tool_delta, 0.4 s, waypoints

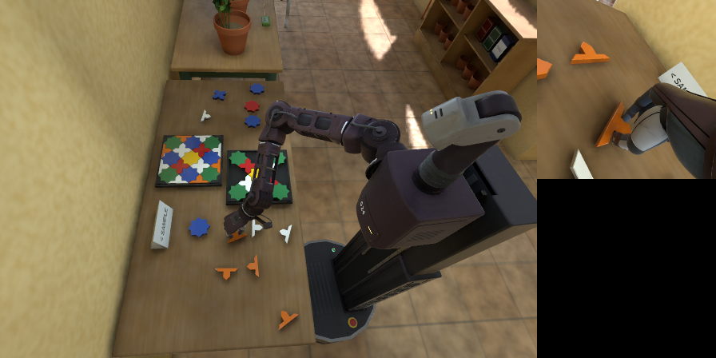R -58 961 366, 0 100 0, -90 1 -43, 8, tips 13 24 104, 13 54 105, 5 37 60, -8 34 54, -18 33 49. Base. Camera 979, 5 85 53, 100 -6 0

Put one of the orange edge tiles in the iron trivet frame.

R480480472500500510492t502523491i504478491m500500496r500500497l500500497 B500501500
